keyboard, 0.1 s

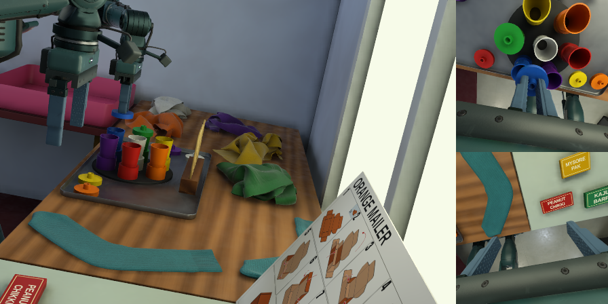R -200 260 908, 0 100 0, -4 0 -100, 110. L -198 356 1511, 0 100 0, -2 0 -100, 15. Base. Camera 1292, 5 27 96, 98 -18 0

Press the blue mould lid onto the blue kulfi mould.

L> a3 f2 w5 x15
